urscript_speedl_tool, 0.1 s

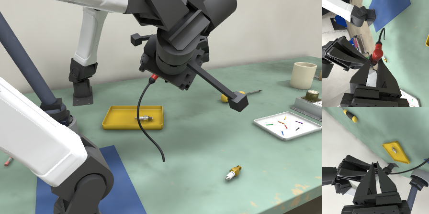R 55 155 469, -3 51 86, -48 74 -46, 9. L 14 151 508, -8 57 -82, 27 80 53, 19. Camera 1124, 0 41 91, 100 0 0

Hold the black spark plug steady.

speedl(in_tool([-0.032, -0.002, 0.020, -0.02, -0.09, 0.02]), a=5) # right
rq_move(241) # right
speedl(in_tool([-0.013, -0.002, 0.006, 0.01, -0.04, 0.02]), a=5) # left
rq_move(206) # left
